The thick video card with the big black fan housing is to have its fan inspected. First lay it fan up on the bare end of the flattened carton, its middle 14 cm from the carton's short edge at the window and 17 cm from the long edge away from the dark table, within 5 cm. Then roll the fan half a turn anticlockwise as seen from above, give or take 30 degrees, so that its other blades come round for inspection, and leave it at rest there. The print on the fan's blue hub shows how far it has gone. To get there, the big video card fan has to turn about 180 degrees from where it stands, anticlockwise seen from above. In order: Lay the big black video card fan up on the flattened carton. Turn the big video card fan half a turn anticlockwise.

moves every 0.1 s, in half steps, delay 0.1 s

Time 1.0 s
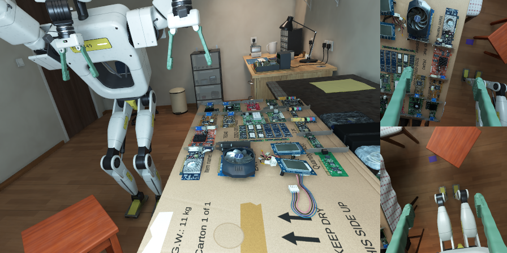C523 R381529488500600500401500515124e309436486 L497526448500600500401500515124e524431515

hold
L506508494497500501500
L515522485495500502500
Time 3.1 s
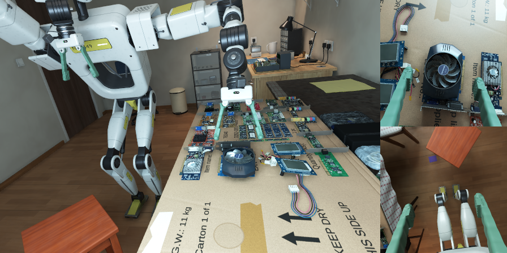C523 R381529488500600500401500515124e309436486 L529584413490588453402500520124e546485517

hold
hold
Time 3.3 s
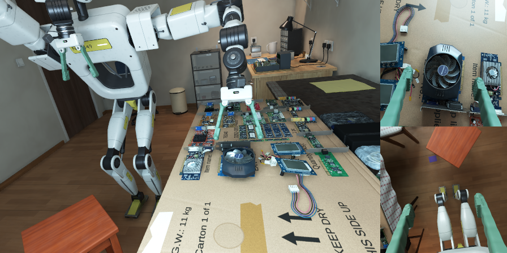C523 R381529488500600500401500515124e309436486 L529583413490588453402500520124e546485517

L500508496
L500518488
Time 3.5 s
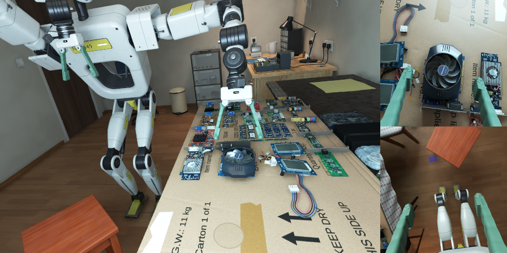C523 R381529488500600500401500515124e309436486 L529584413490588453402500520124e546485517

L501520487500498500500
L498520487e491482475
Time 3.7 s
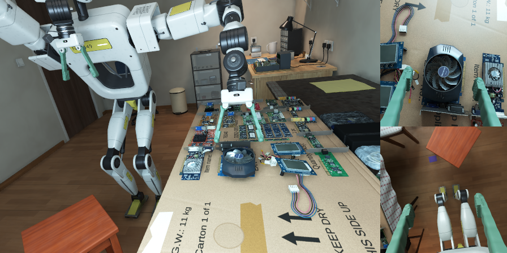C523 R381529488500600500401500515124e309436486 L529587411491588453402500520124e545483514

L498518487e489480471
L498522487e486482467
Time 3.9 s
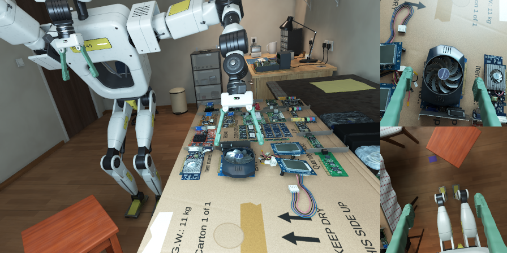C523 R381529488500600500401500515124e309435486 L529589410491588453402500519124e544480510

L499538490499498502500e483486461
L500554491e479492452
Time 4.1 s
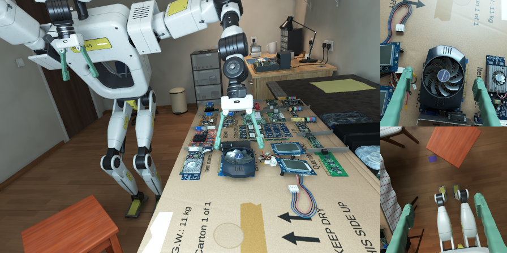C523 R381529488500600500401500515124e309436486 L529592408491588453402500519124e542479506

L500552496
L500538500
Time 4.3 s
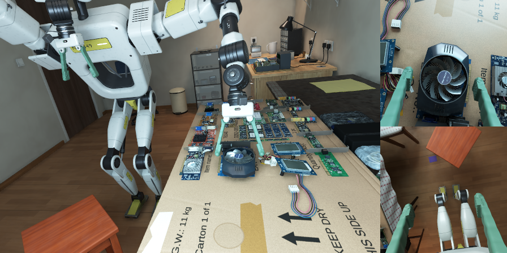C523 R381529488500600500401500515124e309435486 L529599408491588453402499519124e540479501

L500516500
L500504500
